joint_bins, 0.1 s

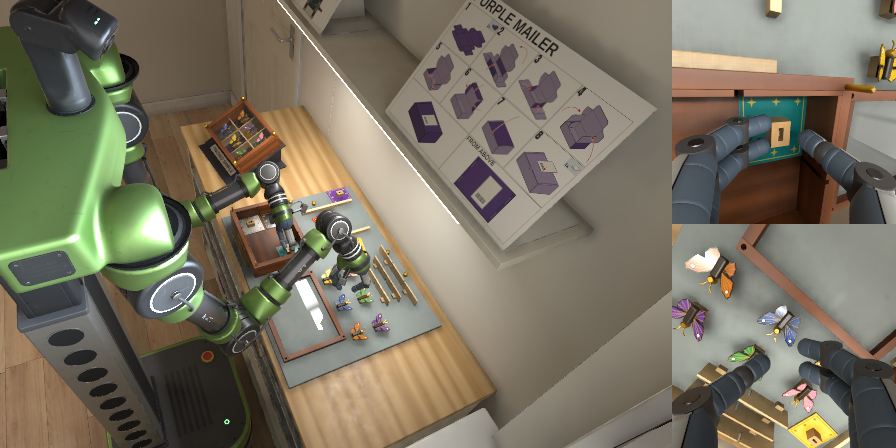R joints -20 14 105 -36 -98 -127, 551 -119 909, 0 0 -100, -71 71 0, 24, tips 0 -21 145, 12 20 147, -12 20 147. L joints 6 -2 106 64 -99 95, 466 111 849, 10 -38 -92, -4 -93 38, 24, tips 0 21 146, 12 -20 147, -12 -20 147. Torso joints 613. Base. Camera 108 -701 1982, 36 56 -75, 90 -42 11

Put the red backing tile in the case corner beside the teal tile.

128 128 128 128 128 128 49 128 128 128 128 128 128 128 128 128 128 128 128 128 128 128 49 128 128 128 128 128 128 128 128 128 128 128 128 128
